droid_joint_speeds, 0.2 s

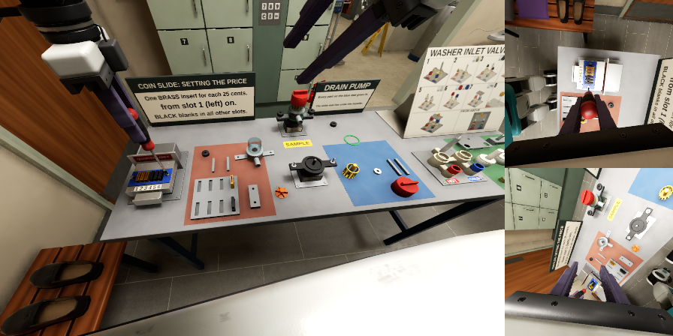R joints 115 56 -67 118 -77 90 144, 429 -159 349, 50 32 -80, -81 -16 -57, 54. L joints 130 29 -119 88 -56 86 146, 482 163 215, 0 0 -100, 99 12 0, 29. Torso joints 370. Base. Head -13 52. Camera 144 -16 453, 61 -14 -78, -22 -98 0

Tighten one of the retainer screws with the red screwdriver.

[0.00, 0.00, 0.00, 0.00, 0.00, 0.00, 0.00, 0.58, 0.00, 0.01, -0.03, 0.04, -0.01, -0.05, 0.22, 1.00, 0.000, 0.000, 0.000, 0.00, 0.00, 0.00]
